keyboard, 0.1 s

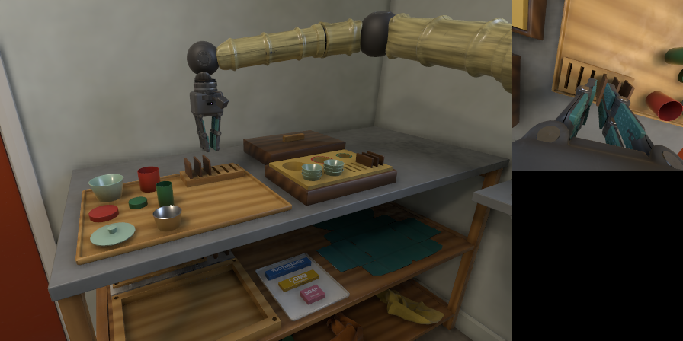R -137 234 837, 1 100 0, -89 0 -46, 16. Camera 349, 0 36 93, 100 1 0

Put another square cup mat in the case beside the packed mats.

> a4 f2 s1
